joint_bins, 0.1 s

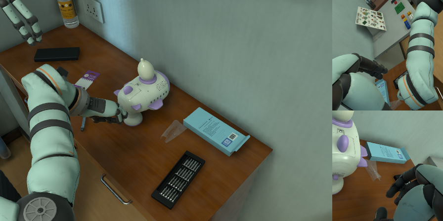R joints 74 39 -68 111 70 -114 149, 521 -52 113, 10 19 -98, 91 -41 1, 10, tips 15 24 91, 14 56 92, 6 37 62. L joints 118 55 -64 119 120 -82 68, 390 -17 388, 0 1 -100, -61 79 0, 81, tips 13 10 103, 18 -89 104, 3 -89 105. Torso joints 203. Base. Camera 449 -553 678, 28 62 -73, 91 -42 -1

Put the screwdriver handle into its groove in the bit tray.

131 115 123 125 134 117 136 31 128 128 128 128 128 128 128 128 128 128 128 128 128 128 128 128 255 128 128 128 128 128 128 128 128 128 128 128 128 128
